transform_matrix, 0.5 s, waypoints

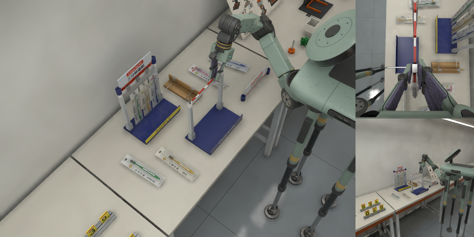R 525 231 304, 1 34 -94, 100 -1 1, 12. Base. Camera -109 1137 1611, 39 -40 -83, -77 -63 -6
matrix: 0.003 1.000 0.009 0.525 0.939 -0.006 0.343 0.231 0.343 0.008 -0.939 0.304; gripper: 0.012
base: 0.000 0.000 0.000

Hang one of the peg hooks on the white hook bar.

matrix: 0.003 1.000 0.009 0.525 0.939 -0.006 0.343 0.231 0.343 0.007 -0.939 0.298; gripper: 0.000
